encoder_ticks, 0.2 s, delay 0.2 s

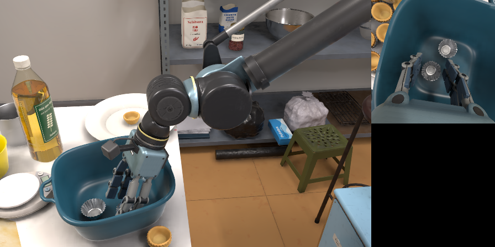R joints -93 26 123 6 66 164, 185 787 46, -13 40 -91, 95 31 0, 60. Camera -347 705 621, 81 -8 -58, -9 -100 0
986,2343,3453,2118,2797,3914,60

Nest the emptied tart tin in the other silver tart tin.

986,2343,3452,2119,2797,3913,48
